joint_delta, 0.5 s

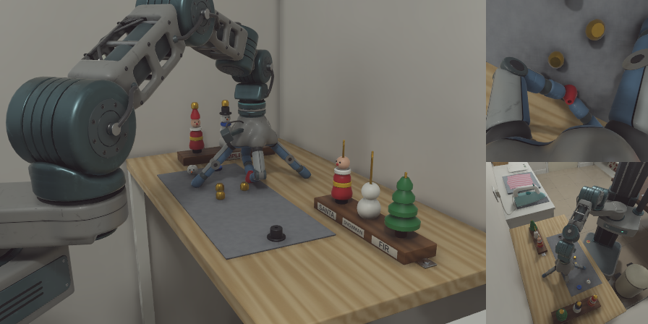R joints 60 -60 54 65 -1 61 -38, 643 -144 -4, -1 1 -100, 78 62 0, 15, tips 0 -16 127, 125 0 137, 0 17 127, -124 0 138. Torso joints 510. Camera -289 -586 370, 85 43 -30, 44 -90 -2

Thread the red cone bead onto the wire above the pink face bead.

R498499471505509522494485t500505495i489500509m500490491r511500509
